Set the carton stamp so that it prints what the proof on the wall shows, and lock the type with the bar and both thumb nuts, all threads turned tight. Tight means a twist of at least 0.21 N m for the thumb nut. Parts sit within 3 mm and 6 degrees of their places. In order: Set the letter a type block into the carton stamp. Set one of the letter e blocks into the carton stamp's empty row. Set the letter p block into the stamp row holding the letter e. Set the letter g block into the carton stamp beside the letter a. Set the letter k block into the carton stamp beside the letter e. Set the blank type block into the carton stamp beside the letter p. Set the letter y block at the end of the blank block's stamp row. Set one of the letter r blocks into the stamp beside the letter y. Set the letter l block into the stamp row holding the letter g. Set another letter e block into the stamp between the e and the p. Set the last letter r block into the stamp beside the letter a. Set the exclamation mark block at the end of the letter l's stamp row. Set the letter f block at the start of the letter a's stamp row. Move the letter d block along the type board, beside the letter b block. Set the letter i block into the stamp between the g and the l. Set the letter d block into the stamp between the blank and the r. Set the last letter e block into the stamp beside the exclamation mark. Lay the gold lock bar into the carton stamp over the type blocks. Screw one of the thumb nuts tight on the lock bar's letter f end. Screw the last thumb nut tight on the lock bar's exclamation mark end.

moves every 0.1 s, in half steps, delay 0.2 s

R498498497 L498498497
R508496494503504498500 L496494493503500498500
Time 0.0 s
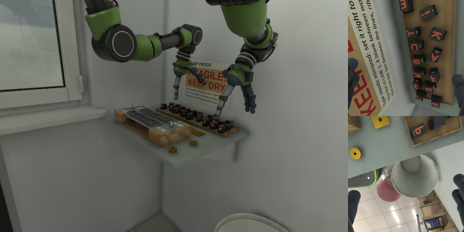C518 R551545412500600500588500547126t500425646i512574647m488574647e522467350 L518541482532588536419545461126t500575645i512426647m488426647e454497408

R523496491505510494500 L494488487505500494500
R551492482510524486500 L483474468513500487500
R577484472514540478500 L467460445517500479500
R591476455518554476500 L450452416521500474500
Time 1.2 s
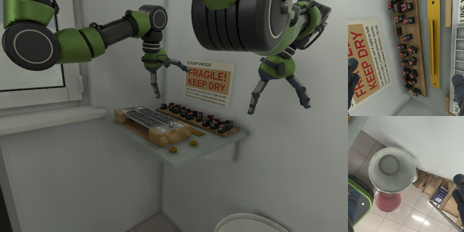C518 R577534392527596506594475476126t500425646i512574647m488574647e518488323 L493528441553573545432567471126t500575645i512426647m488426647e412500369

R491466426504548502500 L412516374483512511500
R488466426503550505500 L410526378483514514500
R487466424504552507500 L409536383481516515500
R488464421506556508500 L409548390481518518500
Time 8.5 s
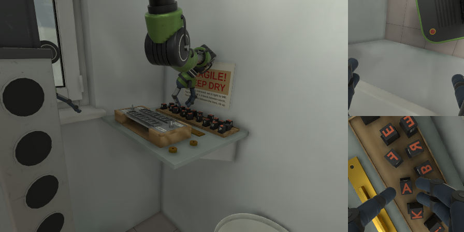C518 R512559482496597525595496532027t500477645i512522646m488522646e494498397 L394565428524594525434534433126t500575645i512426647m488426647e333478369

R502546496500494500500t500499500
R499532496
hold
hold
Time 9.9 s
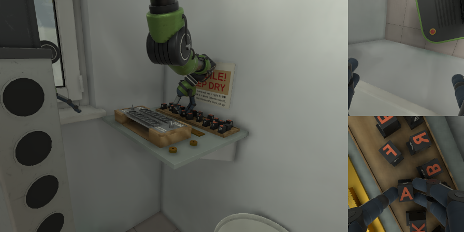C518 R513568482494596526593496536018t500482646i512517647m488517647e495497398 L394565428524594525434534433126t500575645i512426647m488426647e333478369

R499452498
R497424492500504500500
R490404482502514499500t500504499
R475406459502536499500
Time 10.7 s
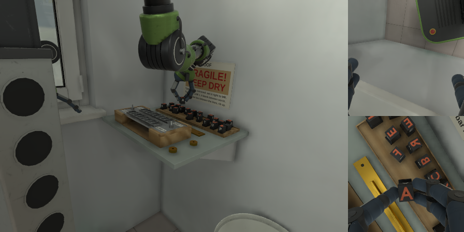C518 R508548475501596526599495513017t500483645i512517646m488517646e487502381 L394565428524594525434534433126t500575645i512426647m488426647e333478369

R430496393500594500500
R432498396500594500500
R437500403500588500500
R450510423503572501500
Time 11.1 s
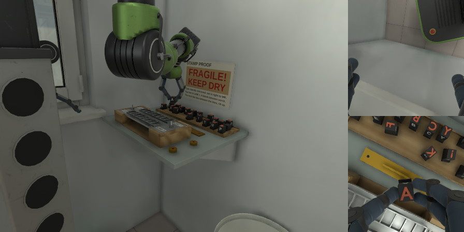C518 R496547456515597521591494459017t500483645i512517646m488517646e476502353 L394565427524594525434534433126t500575645i512426647m488426647e333478369

R466518446503550501500
R483518471
R493510490501510502500
hold
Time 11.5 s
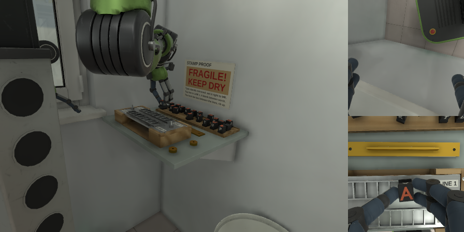C518 R489548444522596514569495428017t500483645i512517646m488517646e476498338 L394565427524594525434534433126t500575645i512426647m488426647e333478369

hold
R500500500
hold
hold
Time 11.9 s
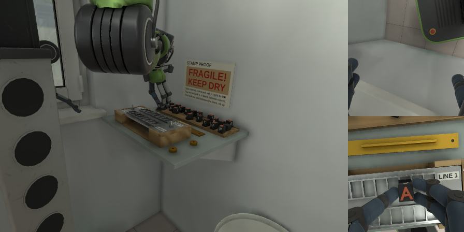C518 R488549443522596514565496425017t500483645i512517646m488517646e477497336 L394565427524594525434534433126t500575645i512426647m488426647e333478369

hold
R500502500499502498500
hold
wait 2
R500520500
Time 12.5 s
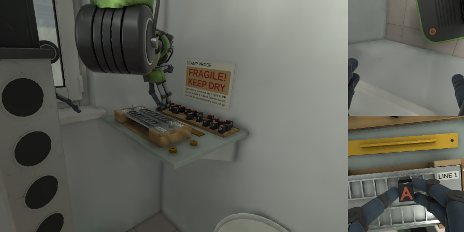C518 R488549443523596513565495424017t500483645i512517646m488517646e477498336 L394565427524594525434534433126t500575645i512426647m488426647e333478369

R502540499501498502500
R502550499
R502544499
R501528502
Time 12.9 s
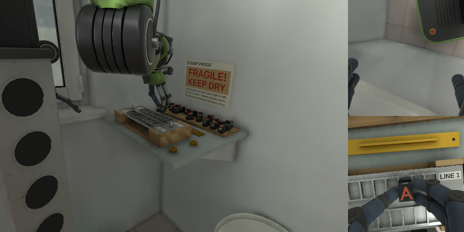C518 R488554443523596513565495424017t500483645i512517646m488517646e477498336 L394565427524594525434534433126t500575645i512426647m488426647e333478369

hold
hold
hold
Rt500503499
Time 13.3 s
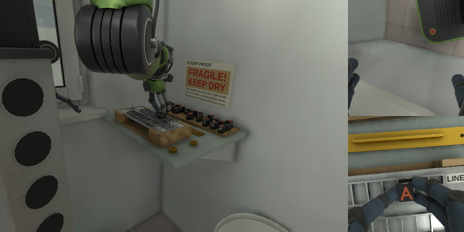C518 R488558443523596514565495425017t500483645i512517646m488517646e477498337 L394565427524594525434534433126t500575645i512426647m488426647e333478369

R500502500t500501500i500499500m500499500
R500500500t500499500i500501500m500501500
R500494500t500498500i500502500m500502500
R502478499t500496500i500504500m500504500
R502460503t500495500i500505500m500505500
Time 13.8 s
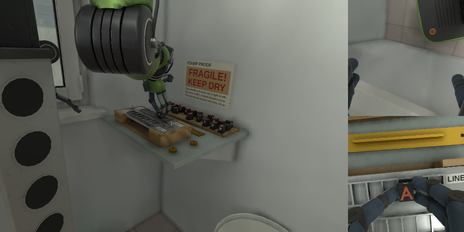C518 R488558443522596514565495425019t500481646i512518647m488518647e477498336 L394565427524594525434534433126t500575645i512426647m488426647e333478369

R509448523498498504500t500488500i500512500m500512500
R515448548495494506500t500489500
R525472580491488508500
R534500603490484510500
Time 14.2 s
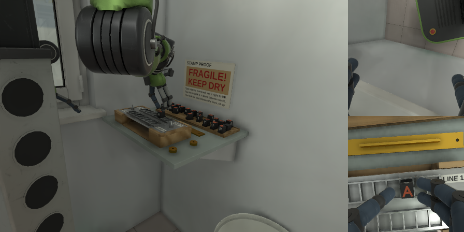C518 R489550446521597513566496425039t500471646i512527647m488527647e476499341 L394564427524594525434534433126t500575645i512426647m488426647e333478369

R538520617489482512500
R539526618489482512500
R539526618489482512500
R538524617488482511500
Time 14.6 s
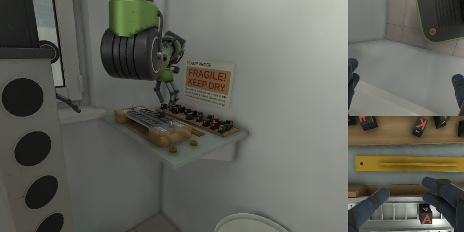C518 R495552465513599508574496433045t500468646i512531647m488531647e480503365 L394565427524594525434534433126t500575645i512426647m488426647e333478369

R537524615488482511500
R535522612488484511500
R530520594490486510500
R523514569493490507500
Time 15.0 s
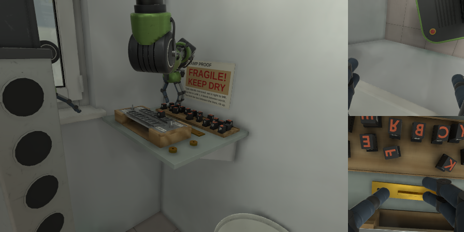C518 R500556483507600502580496441046t500468646i512531647m488531647e485502385 L394565427524594525434534433126t500575645i512426647m488426647e333478369

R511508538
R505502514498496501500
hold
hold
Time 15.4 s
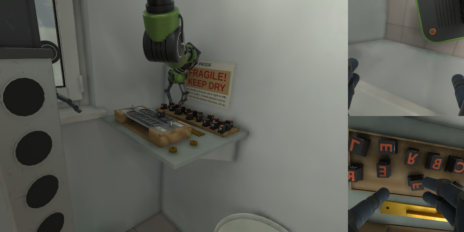C518 R504559495503600498584496446046t500468646i512531647m488531647e492496404 L394565428524594525434534433126t500575645i512426647m488426647e333478369

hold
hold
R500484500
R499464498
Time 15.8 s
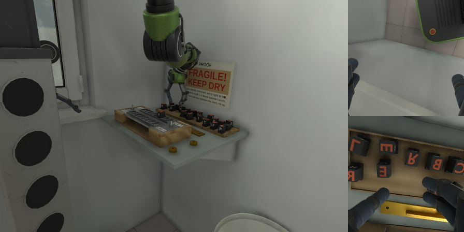C518 R504559494503600498584496446046t500468646i512531647m488531647e492496404 L394565427524594525434534433126t500575645i512426647m488426647e333478369

R501440497
R501426497
R501428497
R499442498
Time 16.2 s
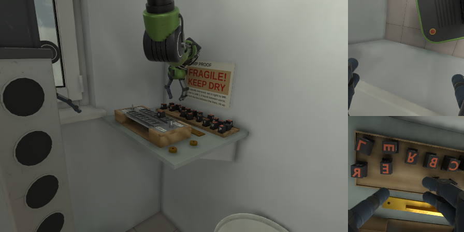C518 R504551494503600498584496446046t500468646i512531647m488531647e492496404 L394565428524594525434534433126t500575645i512426647m488426647e333478369

R499466498
hold
hold
hold
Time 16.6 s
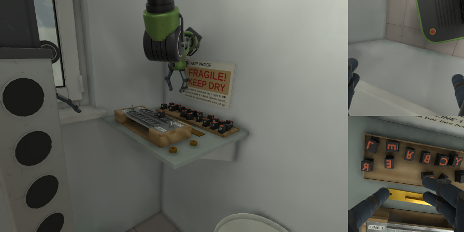C518 R504543494503600498584496446046t500468646i512531647m488531647e492496404 L394565428524594525434534433126t500575645i512426647m488426647e333478369

R496514508502502499500t500501500i500499500m500499500
R491530518
R485554535500504500500
R483568543500504500500
R482566541500504500500
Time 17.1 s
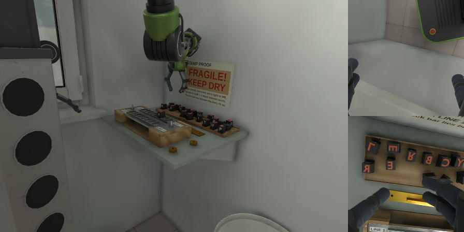C518 R503546497504600498584496445044t500469646i512530647m488530647e491495406 L394565427524594525434534433126t500575645i512426647m488426647e333478369

R485552532
R491528518502502499500
hold
hold
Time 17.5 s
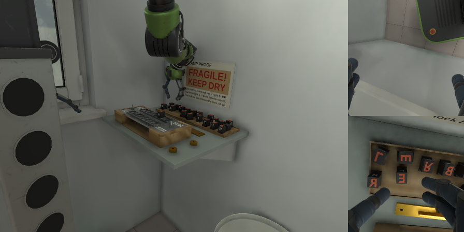C518 R500557504503600497583496444044t500469646i512530647m488530647e492492412 L394565428524594525434534433126t500575645i512426647m488426647e333478369

hold
hold
R502516499501506502500t500505500i500496500m500496500
R502534499501512502500i500495500m500495500
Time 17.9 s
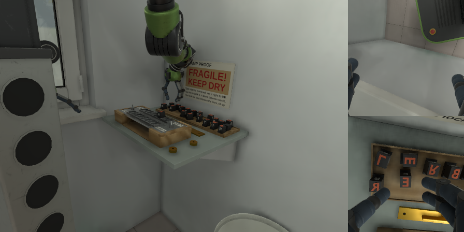C518 R499558504504600498582496443044t500469646i512530647m488530647e491492412 L394565427524594525434534433126t500575645i512426647m488426647e333478369

R501546497500516500500t500505500i500495500m500495500
R501546497500516500500t500505500i500495500m500495500
R499530498500512500500t500505500i500495500m500495500
R499514498t500503499i500498499m500498499
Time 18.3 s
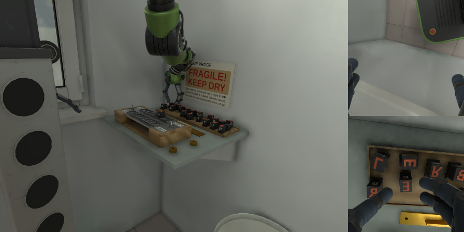C518 R500564504503600497578496438034t500474646i512525647m488525647e491492412 L394565428524594525434534433126t500575645i512426647m488426647e333478369

Rt500505499i500496499m500496499
R501500497t500502500i500499500m500499500
Rt500504499i500497500m500497500
Rt500499501i500500501m500500501
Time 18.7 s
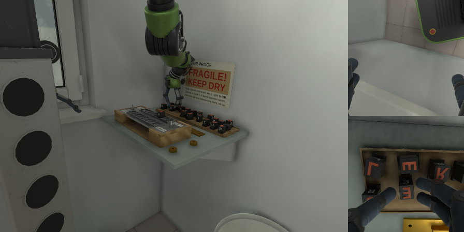C518 R500567504503600497576496435025t500479645i512521646m488521646e491492412 L394565428524594525434534433126t500575645i512426647m488426647e333478369

hold
hold
R501496497t500499500
hold
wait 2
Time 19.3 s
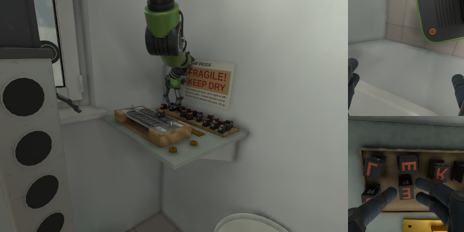C518 R500567504503600497576496435025t500479646i512521647m488521647e491492412 L394565428524594525434534433126t500575645i512426647m488426647e333478369

R499500498t500504500i500495500m500495500
R499502498t500505500i500494500m500494500
Rt500505500i500494500
Rt500505500i500494500m500494500
R499498496t500502499i500498499m500498499
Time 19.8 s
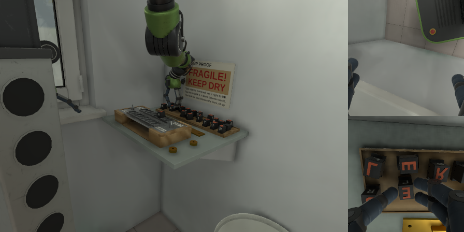C518 R500567504503600497576496435018t500482646i512517647m488517647e491492412 L394565428524594525434534433126t500575645i512426647m488426647e333478369

R499492496t500504498i500496498m500496498
R501472497
R501444497t500506498i500495498m500495498
R497414488
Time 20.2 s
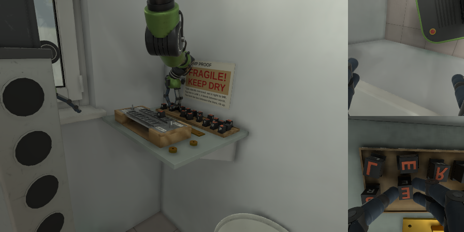C518 R500566504503600497576496435017t500482645i512516647m488516647e491492412 L394565428524594525434534433126t500575645i512426647m488426647e333478369

R493396471
R483408436500504500500
R476434405500506500500
R470466378499506498500
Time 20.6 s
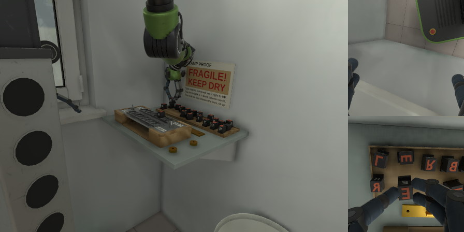C518 R499552502503600498576496435016t500482645i512516647m488516647e490495406 L394565428524594525434534433126t500575645i512426647m488426647e333478369

R468484367497506499500
R466496364497506499500
R466498364498508501500
R467500365498508501500
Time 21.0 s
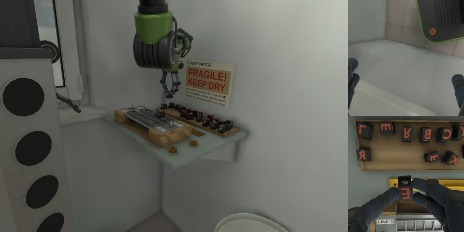C518 R495546484504600498573496432016t500482645i512516647m488516647e486501390 L394565427524594525434534433126t500575645i512426647m488426647e333478369

R467498365497508499500
R465498367499506498500
R465498367499506498500
R466500368498508501500
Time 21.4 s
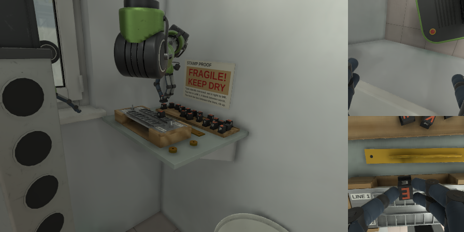C518 R488545458504600497570495429016t500482645i512516647m488516647e479503361 L394565427524594525434534433126t500575645i512426647m488426647e333478369

R470502373498508501500
R475512396
R481520426499504498500
R490518461
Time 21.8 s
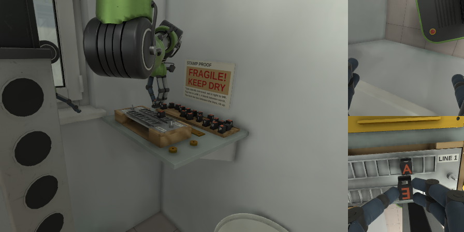C518 R482545435503600497567495426016t500482645i512516647m488516647e474498338 L394565427524594525434534433126t500575645i512426647m488426647e333478369

hold
R501502497498500501500
hold
hold
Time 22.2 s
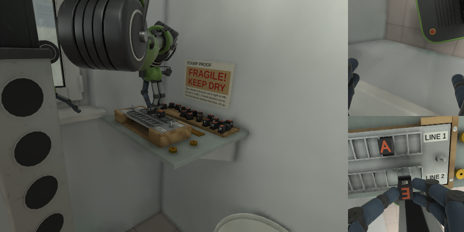C518 R481548428504600496566495425016t500482645i512516647m488516647e474496332 L394565427524594525434534433126t500575645i512426647m488426647e333478369

R500522500
R502544499503500501500
R502554499
R502546499
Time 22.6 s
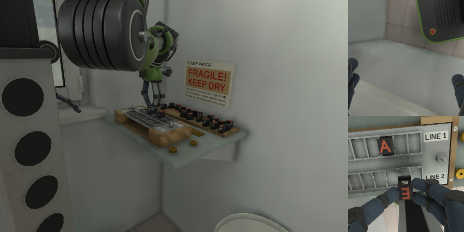C518 R480550428504600496566494425016t500482645i512516647m488516647e474496332 L394565427524594525434534433126t500575645i512426647m488426647e333478369

R501528502
hold
hold
hold
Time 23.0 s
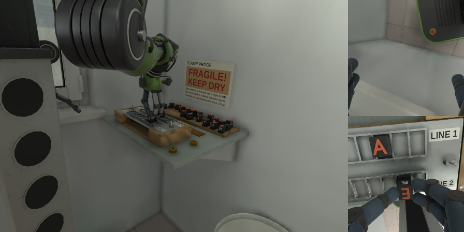C518 R481557428503600497566495425016t500482645i512516647m488516647e473496332 L394565427524594525434534433126t500575645i512426647m488426647e333478369

hold
hold
hold
R501502502
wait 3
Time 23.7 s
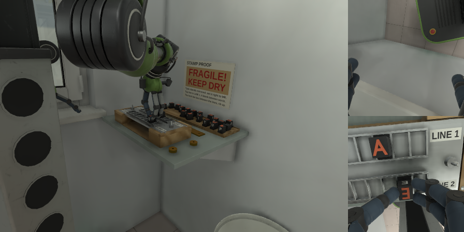C518 R481557428503600497566495425016t500482645i512516647m488516647e473496332 L394565427524594525434534433126t500575645i512426647m488426647e333478369

R500502500t500503499i500498499m500498499
R500504500t500499500i500499500m500499500
R500502500t500498500i500501500m500501500
R500496500t500497500i500503500m500503500
R500474500t500497500
R503454501500496500500t500498500
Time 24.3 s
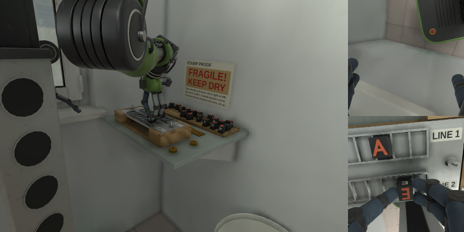C518 R481557428503600497566495425020t500480645i512517647m488517647e473496332 L394565427524594525434534433126t500575645i512426647m488426647e333478369

R518444502503476498500t500499500i500502500m500502500
R538448503508452494500
R557470505512428489500
R569492506516414484500
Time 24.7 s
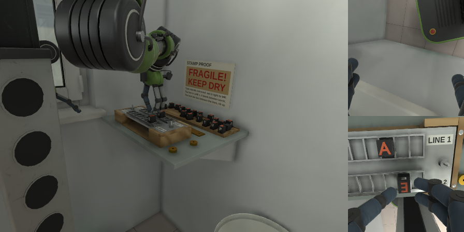C518 R483549428505600499574496433024t500478645i512520647m488520647e471496334 L394565427524594525434534433126t500575645i512426647m488426647e333478369

R575508507517408479500
R575512507516406474500
R575514507515406468500
R575514507512408465500
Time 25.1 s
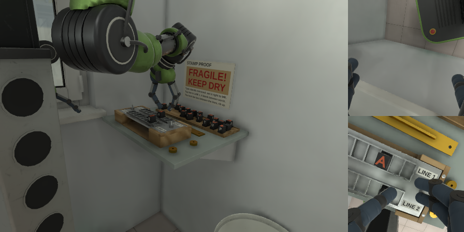C518 R496549430513598515597490480025t500479645i512520647m488520647e467498342 L394565427524594525434534433126t500575645i512426647m488426647e333478369

R575514507509408463500
R572514507506410459500
R568512507501408458500
R561512504495406457500
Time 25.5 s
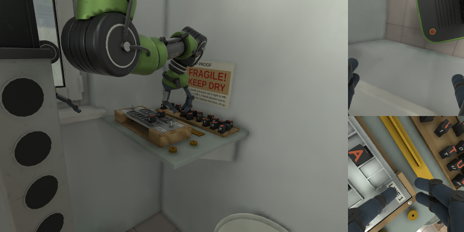C518 R509551431521593531590469532025t500479645i512520647m488520647e467500347 L394565427524594525434534433126t500575645i512426647m488426647e333478369

R558510507488404457500
R555510506481404462500
R556510508475406466500
R559510508470408470500
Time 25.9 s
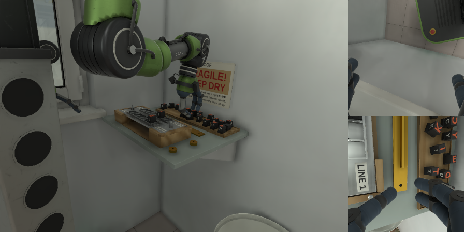C518 R520553433523589540548454575025t500479645i512520647m488520647e470501351 L394565427524594525434534433126t500575645i512426647m488426647e333478369

R564510509466410475500
R569510509463412481500
R572510509462412487500
R572512509462414490500
